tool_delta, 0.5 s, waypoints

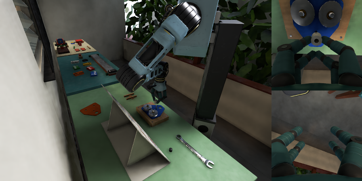R 251 237 1255, 0 100 0, -84 0 54, 56, tips 19 -36 130, 19 36 131, -19 36 131, -19 -36 131. L 134 515 761, -1 100 0, -51 0 86, 15, tips 19 15 131, 19 -16 131, -19 -8 130, -19 4 130. Base. Camera 620, -1 50 86, 100 2 0

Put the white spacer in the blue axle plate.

R501500500500500500501t500500500i500500500m500500500 L494498506500500502486t500492497i500513495m500509496r500491496 B500500499
